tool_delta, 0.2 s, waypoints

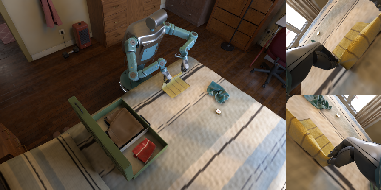R 320 1291 1183, -9 99 8, 75 12 -65, 0, tips 15 34 125, 24 48 125, 5 48 126. L 509 1292 1342, -5 99 10, -48 -12 87, 0, tips 14 -40 125, 21 -51 126, 4 -42 123. Base. Camera 1409, 6 79 61, 100 -7 0

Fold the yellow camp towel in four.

R491521498493500500500t502521493i496487494m500493496 L501478497507500501500t503479492i499514494m501503499 B500500500
